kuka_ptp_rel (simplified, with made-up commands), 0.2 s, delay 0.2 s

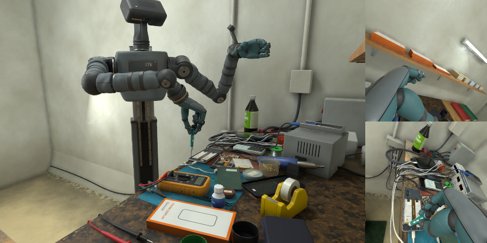R joints 78 2 -82 75 104 -64 -40, 356 160 121, -7 2 -100, -30 95 4, 2, tips 14 37 124, 24 56 126, 6 53 125, -10 41 60, -21 40 54. L joints -27 48 86 132 88 -64 70, 322 387 412, 79 -56 -24, -61 -76 -23, 96, tips 15 12 123, 21 -106 124, 4 -106 125, -13 -107 122, -28 -104 102. Torso joints 688. Camera 1174 -46 342, -96 20 -22, 20 98 -1

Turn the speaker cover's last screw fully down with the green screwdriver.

R: PTP_REL {A1 0.62, A2 1.49, A3 -1.20, A4 3.07, A5 -1.87, A6 2.90, A7 5.37}
R: GRIP(0.0)
R: SET_thumb({thumb_x 0.3, thumb_y 1.0, thumb_z -0.9})
R: SET_index({index_x 0.1, index_y -1.3, index_z -0.3})
R: SET_ring({ring_x 0.1, ring_y 1.0, ring_z -1.0})
R: SET_little({little_x -0.5, little_y 1.0, little_z -1.1})
